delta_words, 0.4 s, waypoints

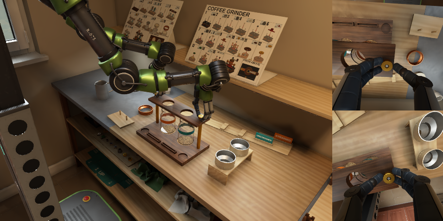R 156 600 947, -1 100 0, 53 0 -85, 20, tips 0 -18 145, 12 18 147, -12 20 147. L -43 598 1157, -1 100 0, -65 -1 76, 22, tips 0 20 145, 12 -19 147, -12 -19 146. Base. Camera 1623, 0 52 85, 100 0 0

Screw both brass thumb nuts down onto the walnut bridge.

R up 1 close 18t500513495i500490496m500490496 L down 1 close 19t500490497i500508497m500507498 B500499500
